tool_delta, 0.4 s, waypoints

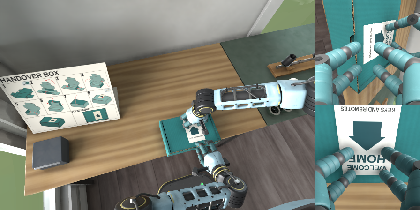R 172 735 259, 0 100 2, -97 0 -25, 35, tips 19 -25 131, 19 26 131, -19 25 131, -19 -25 131. L 201 718 145, -19 64 74, -16 -77 62, 15, tips 19 16 131, 19 -16 131, -19 -16 131, -19 16 131. Base. Camera 1607, 2 91 42, 100 -2 0

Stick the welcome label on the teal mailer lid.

R508498489500502499500t500500500i500500500m500505501r500498501 L536498495500500500501i500500499m500500500r500500500 B500500500
